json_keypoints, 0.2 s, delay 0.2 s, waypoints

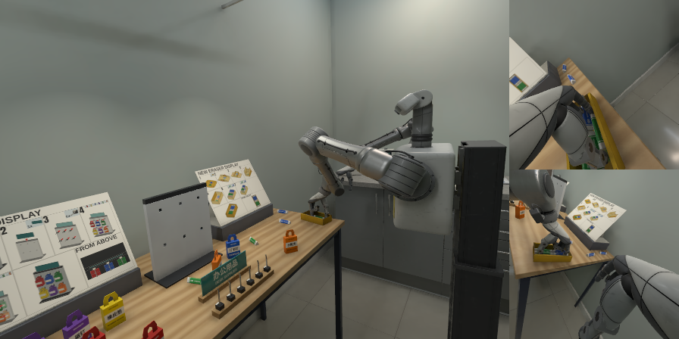R 482 -474 126, 5 20 -98, 86 49 15, 61, tips 10 -2 134, 16 104 135, 7 47 80, -11 43 71. L 533 -227 23, -11 3 -99, -97 19 11, 51, tips 11 -6 133, 16 -97 136, 7 -48 75, -11 -45 67. Base. Camera 1 1124 553, 57 -81 -17, -82 -56 -7
{"right": {"points": [475.7, -497.8, 243.8, 447.1, -493.6, 120.5, 516.5, -453.7, 132.3], "thumb": [10.0, -1.8, 133.7], "index": [16.4, 103.5, 135.5], "middle": [7.0, 47.2, 80.1], "ring": [-10.7, 43.2, 71.0]}, "left": {"points": [545.5, -231.3, 142.1, 498.1, -220.4, 26.9, 567.0, -233.9, 18.9], "thumb": [11.3, -5.6, 133.4], "index": [16.3, -97.2, 135.6], "middle": [6.7, -47.7, 75.3], "ring": [-10.8, -44.7, 66.8]}, "base": [0.0, 0.0, 0.000]}

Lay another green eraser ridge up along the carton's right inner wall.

{"right": {"points": [476.2, -497.6, 243.7, 447.4, -493.1, 120.4, 517.2, -453.2, 132.3], "thumb": [9.7, -1.6, 134.1], "index": [16.4, 105.0, 135.1], "middle": [7.0, 47.2, 80.2], "ring": [-10.7, 43.1, 71.0]}, "left": {"points": [562.6, -235.7, 146.1, 499.7, -220.7, 39.2, 566.2, -233.7, 21.2], "thumb": [11.0, -5.7, 133.1], "index": [16.3, -97.6, 135.6], "middle": [6.7, -46.6, 78.7], "ring": [-10.8, -44.1, 69.1]}, "base": [-0.2, -0.4, 0.000]}
